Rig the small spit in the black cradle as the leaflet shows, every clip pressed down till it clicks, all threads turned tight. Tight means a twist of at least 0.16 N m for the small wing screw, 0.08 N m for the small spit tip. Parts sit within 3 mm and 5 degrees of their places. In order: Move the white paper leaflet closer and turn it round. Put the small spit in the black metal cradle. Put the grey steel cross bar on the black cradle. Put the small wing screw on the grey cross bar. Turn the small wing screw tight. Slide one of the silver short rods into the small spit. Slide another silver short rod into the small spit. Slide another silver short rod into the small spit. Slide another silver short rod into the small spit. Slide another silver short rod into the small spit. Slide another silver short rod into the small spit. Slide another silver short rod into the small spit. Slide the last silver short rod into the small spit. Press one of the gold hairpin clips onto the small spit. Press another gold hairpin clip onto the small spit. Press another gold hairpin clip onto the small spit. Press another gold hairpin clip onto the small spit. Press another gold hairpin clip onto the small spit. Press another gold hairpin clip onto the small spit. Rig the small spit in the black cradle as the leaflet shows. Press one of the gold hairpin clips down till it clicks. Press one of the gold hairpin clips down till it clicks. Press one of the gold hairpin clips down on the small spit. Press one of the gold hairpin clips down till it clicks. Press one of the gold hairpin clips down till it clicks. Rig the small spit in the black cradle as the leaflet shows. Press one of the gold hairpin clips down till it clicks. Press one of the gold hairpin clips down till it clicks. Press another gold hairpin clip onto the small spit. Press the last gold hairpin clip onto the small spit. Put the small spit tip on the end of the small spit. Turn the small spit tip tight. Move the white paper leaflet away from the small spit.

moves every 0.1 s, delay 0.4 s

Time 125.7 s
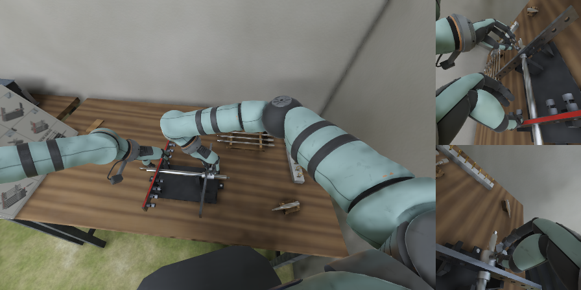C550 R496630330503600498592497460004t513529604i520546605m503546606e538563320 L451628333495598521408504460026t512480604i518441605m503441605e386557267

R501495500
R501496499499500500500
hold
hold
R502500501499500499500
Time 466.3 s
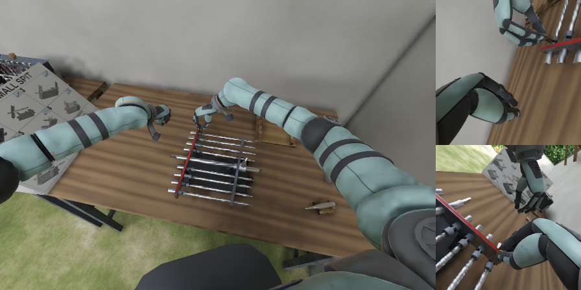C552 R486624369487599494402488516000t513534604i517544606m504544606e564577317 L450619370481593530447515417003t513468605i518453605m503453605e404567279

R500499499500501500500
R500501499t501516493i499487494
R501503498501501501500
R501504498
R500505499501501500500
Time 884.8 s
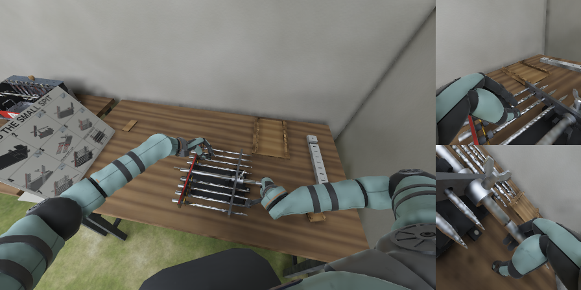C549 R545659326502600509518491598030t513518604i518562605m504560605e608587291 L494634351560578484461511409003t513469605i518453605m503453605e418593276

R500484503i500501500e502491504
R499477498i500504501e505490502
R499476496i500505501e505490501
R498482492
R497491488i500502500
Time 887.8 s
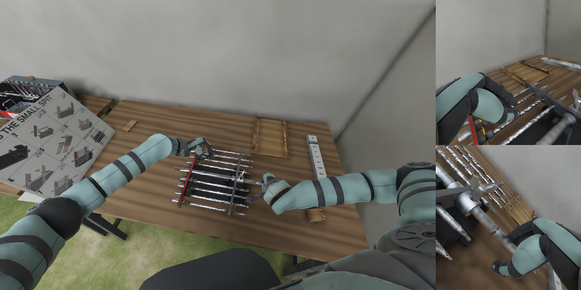C549 R546653326502600509518491598032t513518604i518563606m503562605e609582293 L494634351560578484461511409003t513469605i518453605m503453605e418593276

R499513498i500491499m500499500
R500513499i500491499
R500512500m500501500
R499511499
R499507497i500494500
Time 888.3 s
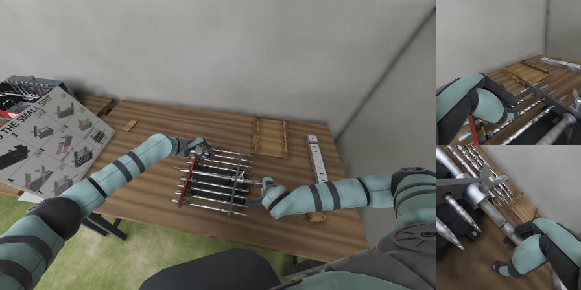C549 R545658325502600509518491598031t513518604i518564605m503560605e609585291 L494634351560578484461511409003t513469605i518453605m503453605e418593276

Ri500495500
Ri500496500
hold
hold
R500501501
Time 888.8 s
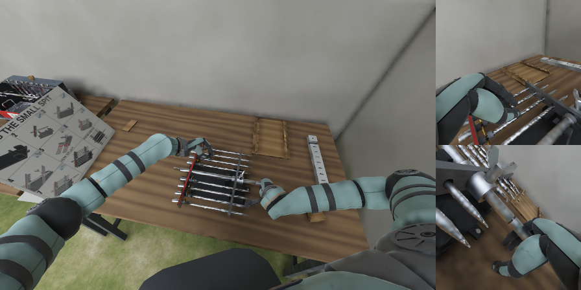C549 R545662327501600509518491598029t513518604i518560605m503561605e607587291 L494634351560578484461511409003t513469605i518453605m503453605e418593275

R501499507i499497500e498496506
R501489506e500492506
R500479501i500502500e504490503
R499477497i500504500e505490501
R498478495e504492501
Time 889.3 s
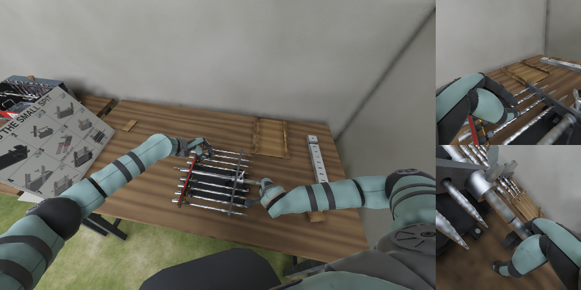C549 R546662328501600508518492598028t513518604i518557605m503561605e607587291 L494634351560578484461511409003t513469605i518453605m503453605e418593276

R498487490
R497497487
R497503490
R498506494i500495500m500497500
R499509496i500493500m500496500
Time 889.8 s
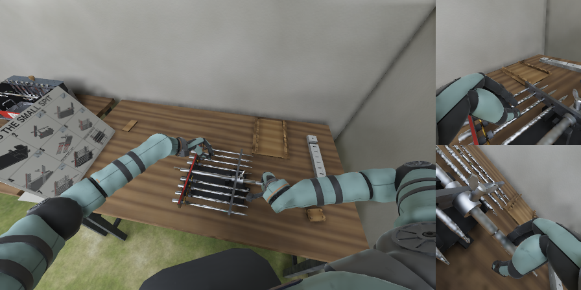C549 R546653328502600509518491598030t513518604i517560605m503561605e609582293 L494634351560578484461511409003t513469605i518453605m503453605e418593276

R499512497
R499513498i500491499m500499500
R500513499i500491499
R500512499i500492499m500501500
R500511498i500493499
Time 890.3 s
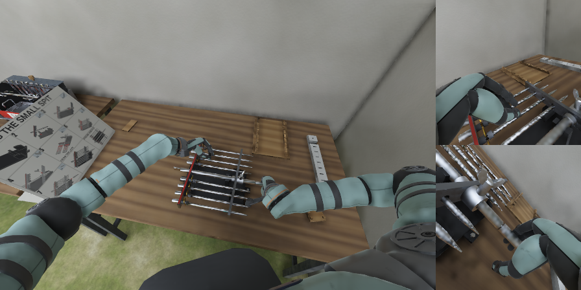C549 R545656325502600509518490598032t513518604i518566606m503561605e609585291 L494634351560578484461511409003t513469605i518453605m503453605e418593276

R499508497e496503502
hold
hold
Ri500496500
R499501496
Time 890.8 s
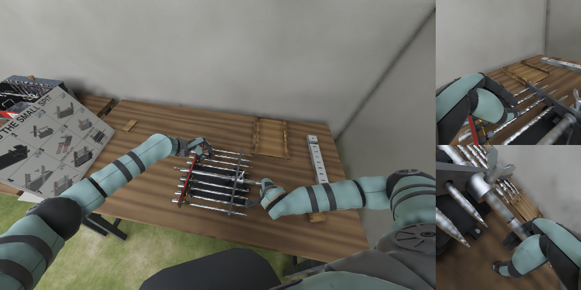C549 R545662327502600509518491598030t513518604i518560605m503561605e607587291 L494634351560578484461511409003t513469605i518453605m503453605e418593276

R500501501
R501499507i500497500
R501489505
R500480501i500503501
R499477497i500504500
R499478494i500504500e504490502
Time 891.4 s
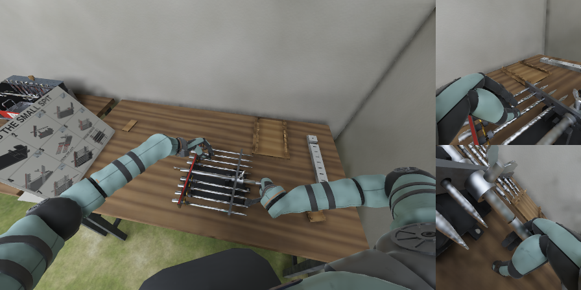C549 R546662328501600508518492598028t513518604i518556605m503561605e607587292 L494634351560578484461511409003t513469605i518453605m503453605e418593276

R498487490
R497496488
R497503490
R498507494m500497499
R499509496i500493499m500496499
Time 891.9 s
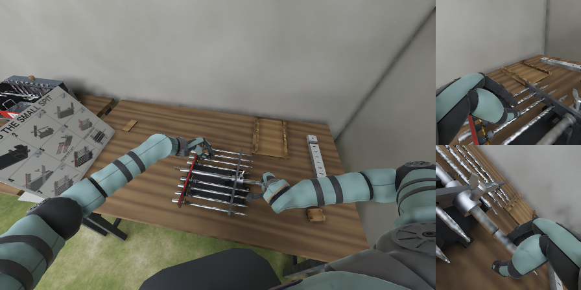C549 R546653328502600509518491598029t513518604i518560605m503561605e609582293 L494634351560578484461511409003t513469605i518453605m503453605e418593276

R499511497i500492499
R499513498m500499500
R499513499i500492500m500501500
R500512500i500493500
R500511499i499493500
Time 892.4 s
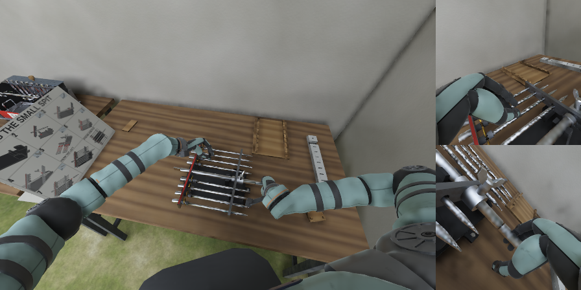C549 R545656325502600509518490598032t513518604i518565605m503560605e609585292 L494634351560578484461511409003t513469605i518453605m503453605e418593276

R499508497
hold
hold
hold
R501501501e498498504
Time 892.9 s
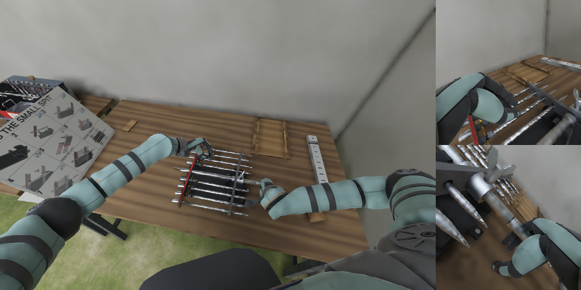C549 R545662327502600509518491598030t513518604i518560605m503561605e607587291 L494634351560578484461511409003t513469605i518453605m503453605e418593276

R502499507e498495506
R501490505i501498500e501494504
R499479501i501503500e504491503
R499476498i501505500e505490502
R498478495e504492500
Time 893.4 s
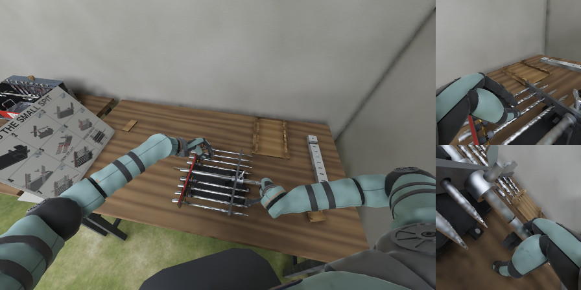C549 R546662328501600508518492598028t513518604i517557605m503561605e607587292 L494634351560578484461511409003t513469605i518453605m503453605e418593276

R498487490e502498498
R497497486e500504497
R497503490
R498506494i499495500m500496499
R499509496i499493499
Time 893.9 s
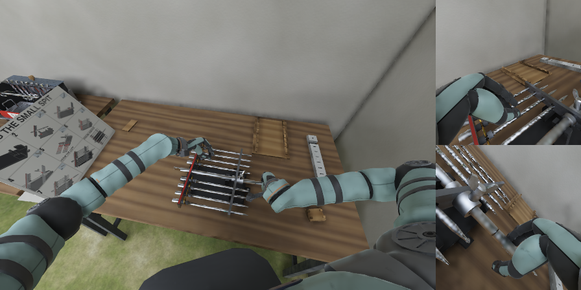C549 R546653328502600509518491598030t513518604i518560605m503561605e609582293 L494634351560578484461511409003t513469605i518453605m503453605e418593276

R499512497i499492500
R499513498i499491499
R500513500i500491499m500501500
R500512500i500491499
R500511498
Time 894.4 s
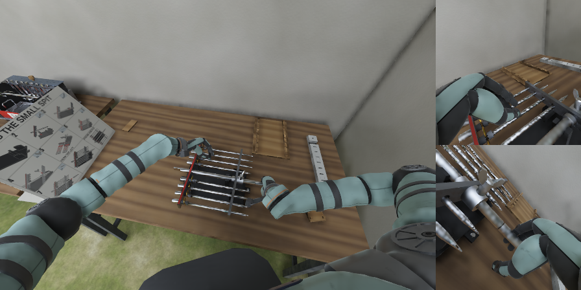C549 R545656325502600509518490598032t513518604i518565605m503560605e609584292 L494634351560578484461511409003t513469605i518453605m503453605e418593276

R499507497i500494500
hold
Ri500496500
hold
R499502496i500497500
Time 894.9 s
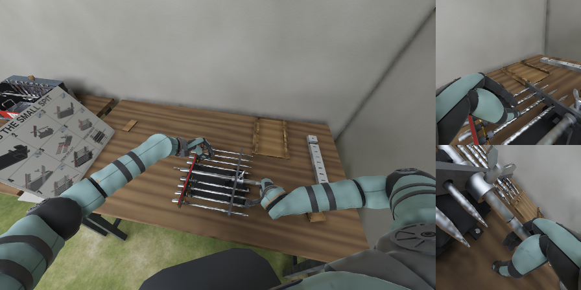C549 R545662327502600509518491598029t513518604i518560605m503561605e607587291 L494634351560578484461511409003t513469605i518453605m503453605e418593276

R500501501
R501499506e498496506
R501490505i500499500
R500480502i500502500
R499476498i500504500
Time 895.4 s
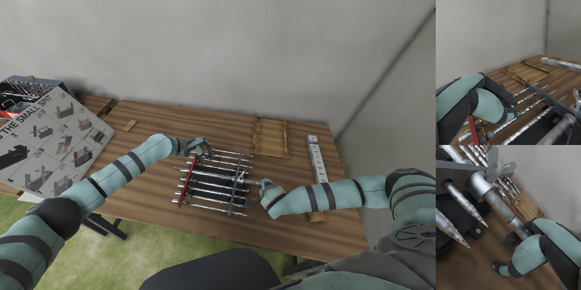C549 R545662327501600508518491598029t513518604i518559605m503561605e607587292 L494634351560578484461511409003t513469605i518453605m503453605e418593275

R498478494
R498487490
R497496487i500501500
R497503490m500499500
R498507494e497504501
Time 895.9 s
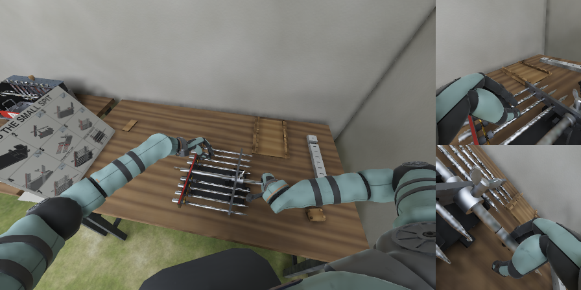C549 R546654328502600509518491598029t513518604i518559605m503561605e609583293 L494634351560578484461511409003t513469605i518453605m503453605e418593276

R499509496i500493499m500496499e496503502
R499511497i500492499m500498500
R499513498i500492499
R500514499i500492499
R500512500m500501500
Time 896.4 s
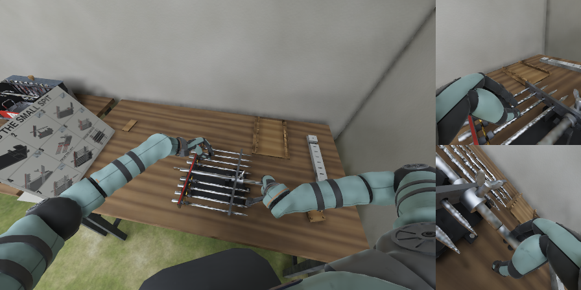C549 R545655325502600509518491598033t513518604i518566606m503561605e609584292 L494634351560578484461511409003t513469605i518453605m503453605e418593275

R500511499i500494500
hold
R499503495
hold
hold
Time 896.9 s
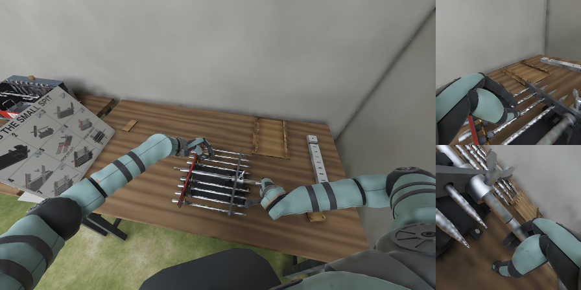C549 R545661326502600509518491598030t513518604i518560605m503560605e607586292 L494634351560578484461511409003t513469605i518453605m503453605e418593276

hold
R500501502
R501499507
R501489505
R500479501i500503500e504489504
